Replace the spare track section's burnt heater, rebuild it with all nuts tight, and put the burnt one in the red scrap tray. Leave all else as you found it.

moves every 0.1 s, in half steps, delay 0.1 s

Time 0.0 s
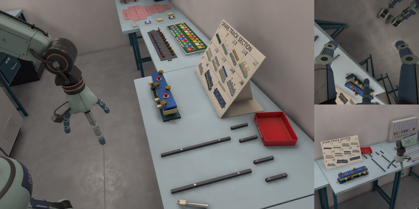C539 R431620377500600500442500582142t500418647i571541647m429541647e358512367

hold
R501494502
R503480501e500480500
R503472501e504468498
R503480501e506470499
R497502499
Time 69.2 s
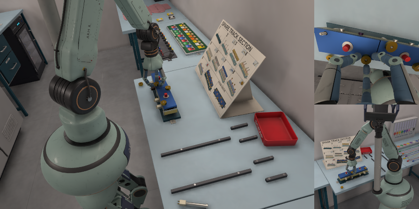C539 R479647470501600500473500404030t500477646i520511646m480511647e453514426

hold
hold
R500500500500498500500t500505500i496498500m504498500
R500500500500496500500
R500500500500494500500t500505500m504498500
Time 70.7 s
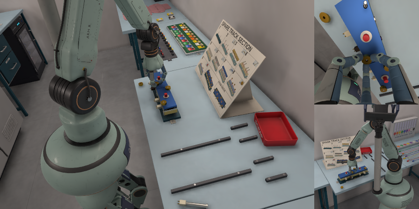C539 R479647470501600500587500450019t500482646i515510646m485507646e453514426

R500498500500384500500i482486489
R500498500498388501500
R500498500498388501500
R500498500500384500500
R499498498501384502500
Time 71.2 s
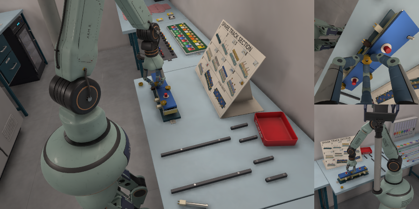C539 R480647470500600500585500553019t500483646i515510646m485507646e453514426

R497498499500386500500
R497498499500386500500
R497498499500384500500i482485488m521492488
R497498499500386500500
R497498499500386500500
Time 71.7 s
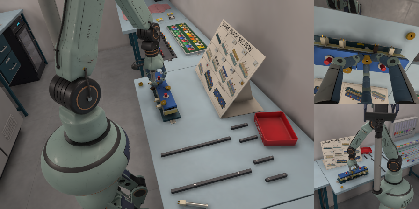C539 R480647470500600501493499600019t500483646i515510646m485508646e453514426

R497498497500384500500
R497498497500386500500
R497498497498384501500
R497498497497384499500
R498498496500386500500
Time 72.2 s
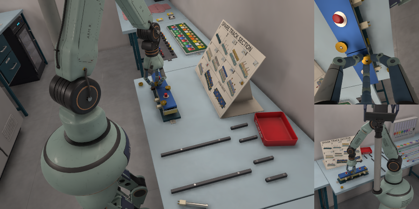C539 R480647470500600500408500540019t500483646i515510646m485508646e453515426

R498498494500386500500m522493488
R498498494500388500500
R498498496500386500500
R498498496500394500500
R500498496500436500500
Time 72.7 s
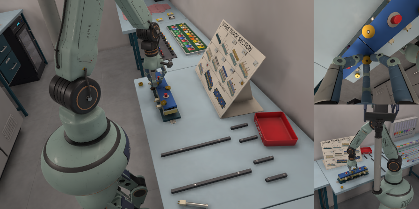C539 R479647470500600500421500439019t500483646i515510646m485508646e453514426

R500498496500476500500
hold
hold
R499500498500500500500
hold
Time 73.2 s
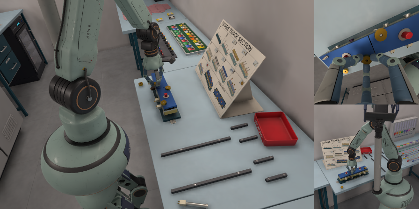C539 R479647470500600500435500424019t500482646i515509646m486508646e453514426

hold
hold
R500500500500500500500
Rm522494488
hold
hold
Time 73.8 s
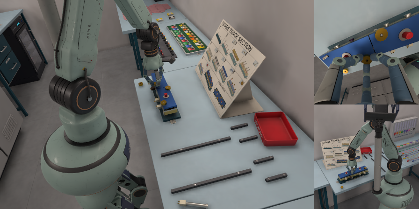C539 R479647470501600500435501424019t500483646i516509646m486508646e453514426

R499500498500502500500t500514493i482487489m519492489
R501498497498514501500t500507497i491494495m510497495
R502498495498532501500t500499500i500501500m499500500
R502498495500566500500t500498500i502501500m498501500
R500498496500598500500t500497500i503502500m497502500
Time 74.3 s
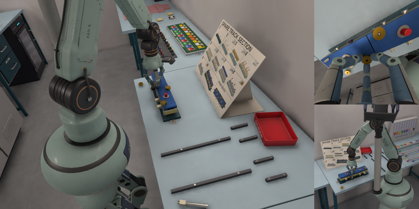C539 R479647470500600500423500436022t500481647i517510646m485509646e453514426

R499500498500612500500
R500500500500612500500i501501500
R501500502500612500500
R501500502500612500500
R500500500500614500500m499500500
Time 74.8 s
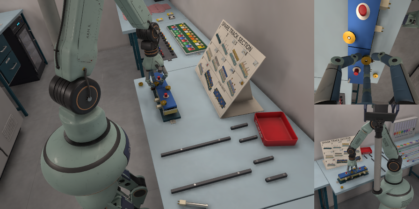C539 R479646470500600500406500535027t500478647i519511646m482511646e453514426

R500500500500614500500t500499500
R500500500500614500500m499500500
R500500500501614502500i501500500m499500500
R500500500501612502500
R500500500500612500500
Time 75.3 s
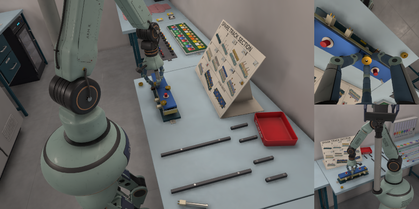C539 R479646470500600500487500599029t500478647i519511646m481511646e453514426

R500500500498612501500m499500500
R500500500500614500500
R500500500500610500500
R500500500500612500500
R500500500500614500500t500499500
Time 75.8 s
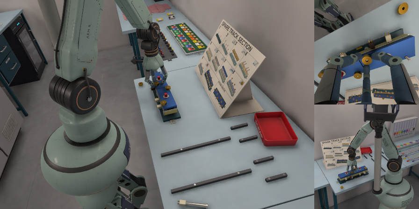C539 R479646470500600500580500559029t500478647i520511646m480511646e453514426

R500500500500614500500
R501500502500614500500
R501500502500606500500
R500500500500566500500
hold
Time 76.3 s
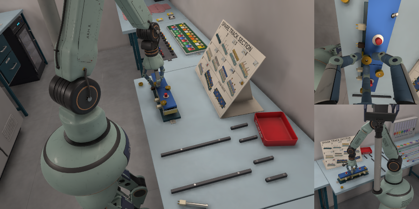C539 R479646470500600500593500464030t500477647i520511646m480511646e453514426

hold
R500500500500500500500
hold
Rt500505500i496498500m504498500
hold
R500500500500498500500t500505500m504498500
R500500500500494500500t500505500i500501500m504498500
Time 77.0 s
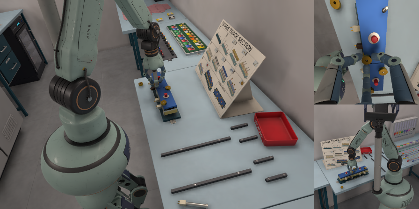C539 R479646470500600500592500460024t500481647i518510646m483510647e453514426

R500500500500488500500t500502499i497499499m503499499
R500500500500472500500t500507496i491494495m509495495
R500500500500452500500t500509495i488492494m512493493
R500500500500424500500t500510495i487491493m513493492
R500500500500402500500t500510495m514493492
